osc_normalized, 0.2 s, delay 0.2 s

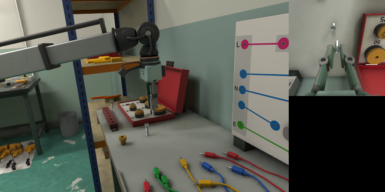R 836 -270 106, 0 0 -100, 1 100 0, 13. Camera 611 -871 310, 30 92 -26, 94 -33 -8

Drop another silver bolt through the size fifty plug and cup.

[0.122, 0.230, -0.012, 0.000, 0.000, 0.000, 1.00]
